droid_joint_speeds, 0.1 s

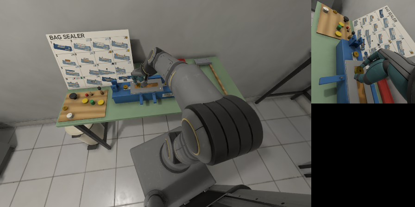R joints 17 -15 9 129 37 41 -60, 410 30 917, 1 0 -100, 88 47 1, 9, tips 13 24 104, 13 55 105, 5 38 53. Torso joints 415. Base. Head -25 57. Camera 2 129 1374, 49 -23 -84, -42 -91 0

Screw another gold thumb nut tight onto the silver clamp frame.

[0.17, 0.25, -0.64, -0.06, 0.20, 0.44, -1.15, 1.00, 0.000, 0.000, 0.000, 0.000, 0.000, 0.000, 0.000, 0.000, 0.000, 0.000, 0.000, 0.000, 0.00, 0.00, 0.00]
